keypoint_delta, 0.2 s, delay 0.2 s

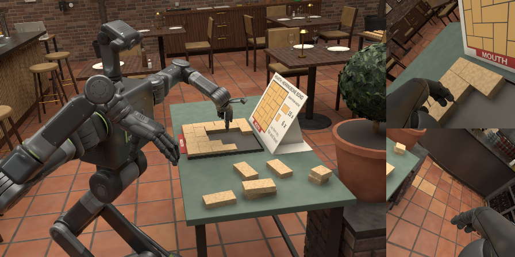R -134 433 806, 0 100 0, 100 0 -7, 96, tips 15 -12 123, 21 106 124, 4 106 125, -13 107 122, -28 104 102. L 126 696 1597, 2 100 9, -20 9 -98, 74, tips 15 -2 124, 23 -91 125, 6 -92 125, -10 -40 66, -21 -40 59. Base. Camera 783, -3 41 91, 100 7 0

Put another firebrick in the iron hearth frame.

R500500500 L564496400464493486529509470t500500500i500501500m500500500r500500500l500500500 B500500500
